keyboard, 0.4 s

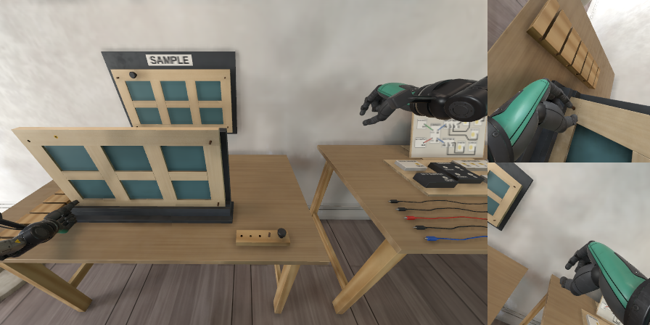R 350 149 461, -1 81 59, -2 -59 81, 8, tips 15 31 124, 15 64 125, 6 43 74, -10 40 66, -21 39 60. L -684 502 444, 0 5 100, 71 -70 4, 7, tips 15 -30 125, 15 -61 125, 7 -44 74, -10 -40 66, -21 -39 60. Base. Head 0 28. Camera 1338, 0 55 83, 100 0 0

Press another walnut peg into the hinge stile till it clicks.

R> x1 L> d20 r2 s42 i2 q2 l3 z9 thumb 0 3 0 index 0 0 -1 B 1 0 -0.2
